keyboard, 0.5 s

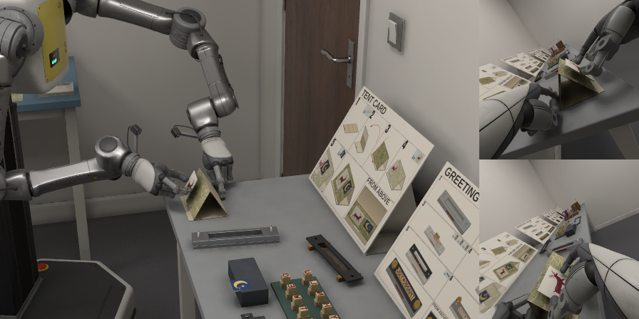R -140 914 1840, 90 39 20, 21 2 -98, 31, tips 14 19 124, 16 83 124, 7 48 68, -11 46 60. L -70 977 1925, 5 98 -22, -44 22 87, 0, tips 27 -85 102, 31 -120 130, 5 -44 71, -11 -41 63. Base. Camera 969, 0 42 91, 100 1 0

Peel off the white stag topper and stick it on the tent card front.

R> d12 f10 w1 q2 x15 thumb 0 2 0 index 0 -2 -1 L> index -1 2 1
